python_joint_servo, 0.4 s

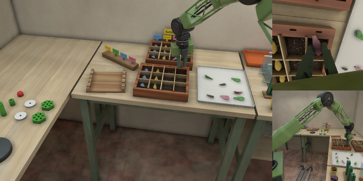R joints -3 50 84 -6 49 22, 975 34 73, -2 -8 -100, -25 -96 8, 22. Torso joints 622. Base. Camera -31 787 831, 72 -35 -60, -43 -90 1
arm.servo_j([-0.058, 0.865, 1.458, -0.104, 0.849, 0.385])
arm.gripper.move(0.022)
torso.move(0.622)
base.move(0.000, 0.000, 0.000)

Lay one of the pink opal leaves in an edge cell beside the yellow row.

arm.servo_j([-0.115, 0.888, 1.400, -0.062, 0.903, 0.743])
arm.gripper.move(0.021)
